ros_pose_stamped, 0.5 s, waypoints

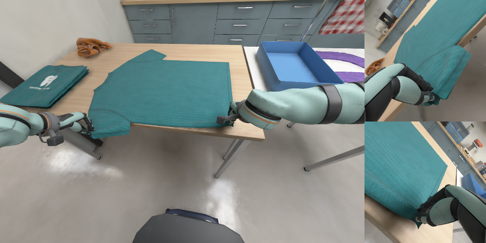R 529 -101 26, 0 0 -100, 100 1 0, 0, tips 14 32 105, 18 43 106, 7 44 105. L 416 406 35, 1 0 -100, -100 -1 -1, 0, tips 13 -32 105, 19 -42 106, 5 -41 106. Base. Head 9 36. Camera 238 16 404, 57 13 -81, 16 -99 -5
right_pose: {position: {x: 0.5295, y: -0.1015, z: 0.0257}, orientation: {x: -0.705, y: -0.709, z: 0.000, w: 0.002}}
right_gripper: {position: 0.0000}
right_thumb: {thumb_x: 0.0137, thumb_y: 0.0324, thumb_z: 0.1055}
right_index: {index_x: 0.0185, index_y: 0.0432, index_z: 0.1058}
right_middle: {middle_x: 0.0074, middle_y: 0.0443, middle_z: 0.1055}
left_pose: {position: {x: 0.4158, y: 0.4064, z: 0.0345}, orientation: {x: -0.710, y: 0.705, z: -0.003, w: 0.002}}
left_gripper: {position: 0.0000}
left_thumb: {thumb_x: 0.0127, thumb_y: -0.0320, thumb_z: 0.1055}
left_index: {index_x: 0.0185, index_y: -0.0422, index_z: 0.1055}
left_middle: {middle_x: 0.0054, middle_y: -0.0415, middle_z: 0.1056}
base: {forward: 0.0000, left: 0.0000, turn_left: 0.000}
head: {pan: 0.165, tilt: 0.636}

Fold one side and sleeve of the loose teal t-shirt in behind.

right_pose: {position: {x: 0.5051, y: -0.1011, z: 0.0255}, orientation: {x: -0.705, y: -0.709, z: 0.001, w: 0.003}}
right_thumb: {thumb_x: 0.0165, thumb_y: 0.0669, thumb_z: 0.0875}
right_index: {index_x: 0.0149, index_y: 0.0210, index_z: 0.0941}
right_middle: {middle_x: 0.0045, middle_y: 0.0334, middle_z: 0.0996}
left_pose: {position: {x: 0.3885, y: 0.4062, z: 0.0345}, orientation: {x: -0.709, y: 0.705, z: -0.002, w: 0.000}}
left_thumb: {thumb_x: 0.0174, thumb_y: -0.0666, thumb_z: 0.0867}
left_index: {index_x: 0.0144, index_y: -0.0195, index_z: 0.0928}
left_middle: {middle_x: 0.0039, middle_y: -0.0306, middle_z: 0.0993}
